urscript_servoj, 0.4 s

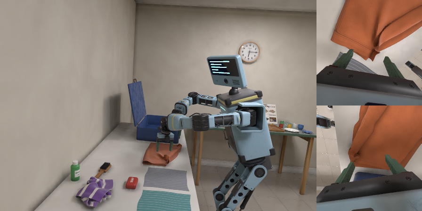R joints 116 35 -115 101 -92 69 -47, 491 -183 99, 5 -4 -100, 92 38 3, 90. L joints 105 28 -98 81 87 -76 -13, 560 145 101, 4 -4 -100, -92 -39 -2, 90. Torso joints 461. Base. Camera 529 1685 662, 6 -99 -16, -100 -7 6
servoj([2.0276, 0.6115, -2.0070, 1.7642, -1.6086, 1.2039, -0.8117]) # right
rq_move(47) # right
servoj([1.8302, 0.4807, -1.7185, 1.4157, 1.5206, -1.3236, -0.2249]) # left
rq_move(47) # left
set_torso([0.461])
set_base([0.000, 0.000, 0.0000])

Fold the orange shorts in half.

servoj([2.0364, 0.6732, -2.0084, 1.8690, -1.6004, 1.2091, -0.4978]) # right
servoj([1.8452, 0.5232, -1.7356, 1.4696, 1.5357, -1.3541, -0.4975]) # left
